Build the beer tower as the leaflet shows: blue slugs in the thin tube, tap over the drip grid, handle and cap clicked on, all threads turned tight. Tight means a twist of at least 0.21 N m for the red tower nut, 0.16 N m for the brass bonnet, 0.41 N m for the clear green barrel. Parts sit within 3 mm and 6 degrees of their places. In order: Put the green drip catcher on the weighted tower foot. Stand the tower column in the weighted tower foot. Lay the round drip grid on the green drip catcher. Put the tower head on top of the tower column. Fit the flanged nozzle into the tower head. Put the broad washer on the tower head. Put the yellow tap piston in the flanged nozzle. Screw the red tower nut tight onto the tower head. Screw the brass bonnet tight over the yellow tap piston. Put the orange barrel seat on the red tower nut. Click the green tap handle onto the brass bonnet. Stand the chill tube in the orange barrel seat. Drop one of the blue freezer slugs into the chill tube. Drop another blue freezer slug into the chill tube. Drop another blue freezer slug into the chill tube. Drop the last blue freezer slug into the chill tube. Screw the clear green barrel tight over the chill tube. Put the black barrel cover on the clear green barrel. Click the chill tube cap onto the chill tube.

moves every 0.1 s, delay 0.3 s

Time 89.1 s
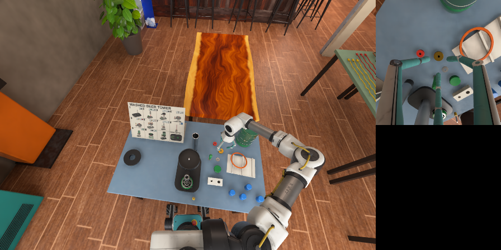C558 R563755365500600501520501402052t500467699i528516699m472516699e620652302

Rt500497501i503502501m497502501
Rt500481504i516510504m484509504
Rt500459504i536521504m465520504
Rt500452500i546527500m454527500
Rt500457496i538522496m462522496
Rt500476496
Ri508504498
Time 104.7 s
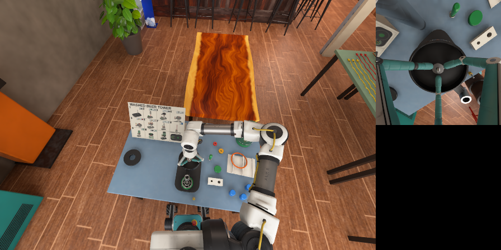C558 R504741334500600500520501402034t500477667i520511668m479512667e588641323

hold
R499498499
R499496499
R499494499
R499490499
R499485499
R499477499
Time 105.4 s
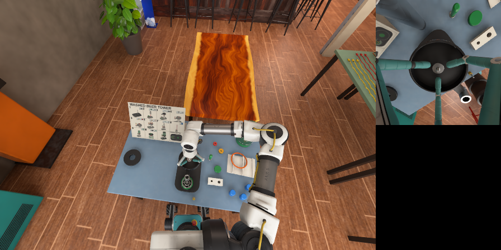C558 R504740334500600501520501402042t500473667i524514668m476513667e588641323

R499469499
R499466499e505482494
R499469498e503484494
R499478498e503489496
R499488499
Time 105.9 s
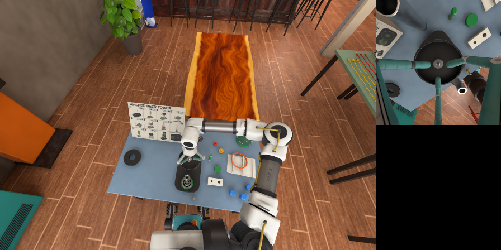C558 R504731334500600501520501402042t500473667i524514668m476513667e589637322

hold
R499499499
hold
hold
Rt500497504i502501504m498502504
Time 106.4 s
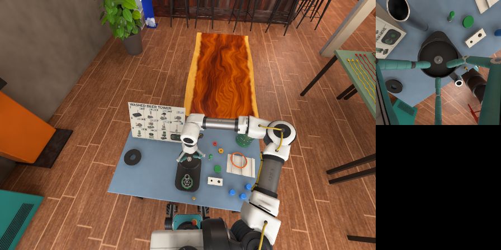C558 R504725335500600501520501402042t500473667i524514668m476513667e589634322

Rt500482518i514508518m486509518
Rt500457529i536520529m464521529
Rt500443525i544525526m456525526
Rt500455513i537521514m463521514
Ri524514503m477514503
Rt500492500m488507500
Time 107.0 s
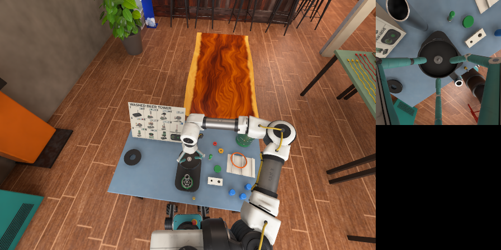C558 R504726334500600500520501402065t500460681i533519681m467519680e589634321

Ri506503499
hold
R499496498t500505500i496498500m505497500
R500491495t500511500i490495500m510494500
R500487490t500511500i490495500m509495500
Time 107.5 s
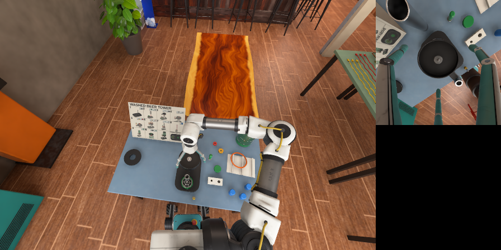C558 R504726334500600500520501402175t500404700i583548700m416548700e589634322

R501486484t500511499i491495499m509495499
R502488478t500511499i491495499m509495499
R503492471t500511500i491495500m509495500
R505495461t500513500i490494500m511494500
R506497451t500513500i489494500m511494500
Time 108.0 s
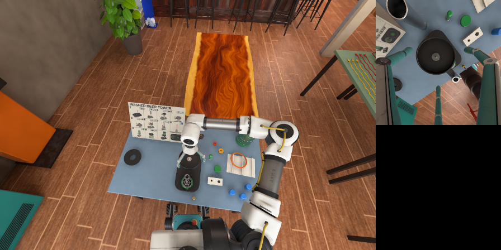C558 R504722331500600501520501402149t500420699i570541700m430541700e590632321

R507498442t500512500i490494500m510494500e507493494
R507499436t500512500i490494500m511494500e504490495
R507500434t500513500i490494500m511494500e499490497
R507500434t500512500i490494500m510494500e494490499
R507500441t500512500i490494500m510494500
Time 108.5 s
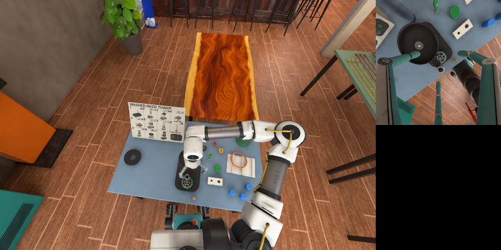C558 R506720314500600501520501402114t500438699i556532699m444532699e593629318

R506501451t500512500i490494500m510494500
R504508465t500512500i490494500m510494500
R502517478t500511500i490494500m510494500
R500531489t500505500i490494500m509494500
R499545495t500503500i496497500m504497500
